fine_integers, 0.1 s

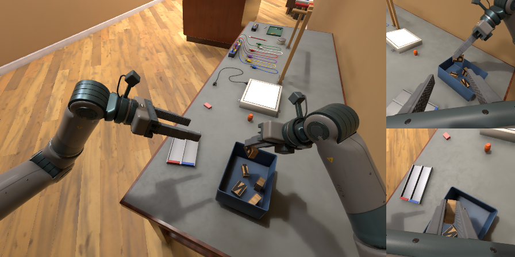R 642 -298 173, 38 37 -85, 22 -93 -31, 22. L 582 -102 262, 34 -78 -52, -81 -53 27, 77. Camera 245 -188 648, 65 15 -74, 23 -97 1
64230,-29814,17343,-27129,-2165,-5996,2200,58231,-10183,26155,20785,-9277,9503,7700

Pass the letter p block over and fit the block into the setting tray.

63903,-27526,18285,-25342,-2600,-4399,0,59192,-16292,24275,21443,-9997,8801,7399
